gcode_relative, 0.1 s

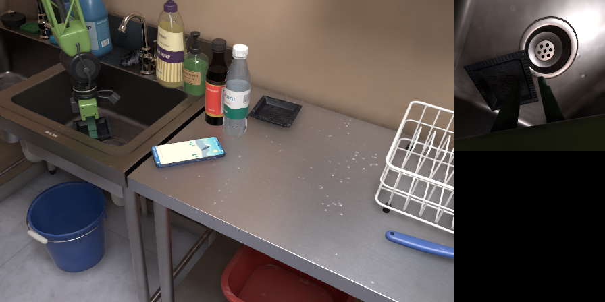R 700 51 636, 0 0 -100, -15 -99 0, 32. Base. Camera 538 -1038 1408, 40 68 -62, 88 -47 5

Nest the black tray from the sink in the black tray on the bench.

G91 G1 X0.2 Y-0.2 Z-5.4
